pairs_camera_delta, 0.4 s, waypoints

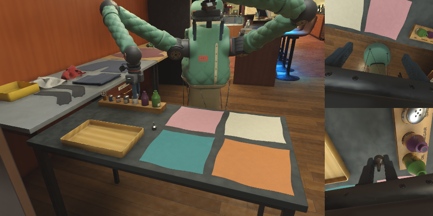R -137 -70 1145, 4 91 41, 36 -39 84, 22. L 212 -330 1015, 5 91 41, -93 -11 36, 110. Base. Camera 525, -5 -91 -41

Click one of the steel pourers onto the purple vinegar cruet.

R: position x=+10 y=-38 z=+19 rotation rx=+0.1 ry=+0.0 rz=+0.0 grip=-22 | L: position x=+0 y=+0 z=+0
